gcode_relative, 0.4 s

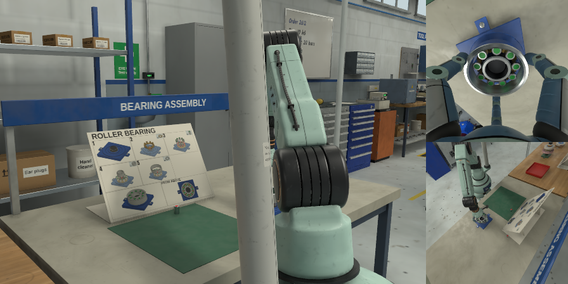R 396 -395 944, 0 1 -100, 63 -77 -1, 105, tips 0 -62 148, 52 29 147, -52 28 147. Base. Camera -396 603 1327, 71 -68 -17, -69 -72 1

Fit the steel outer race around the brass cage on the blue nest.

G91 G1 X-0.1 Y0.1 Z-14.2 A0.0 B0.0 C0.0 S90.2
